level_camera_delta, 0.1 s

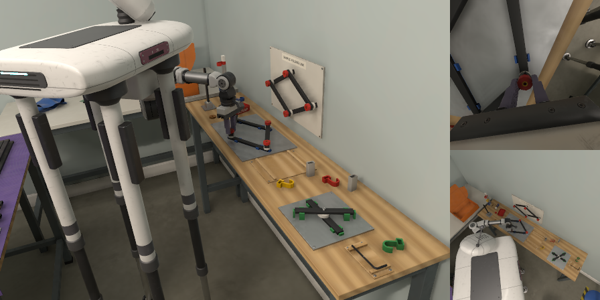R -33 672 1463, 1 100 -1, -62 0 -78, 28. Base. Camera 723, -4 47 88, 100 9 0

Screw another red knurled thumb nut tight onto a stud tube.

R500500500501558499472 B500500500
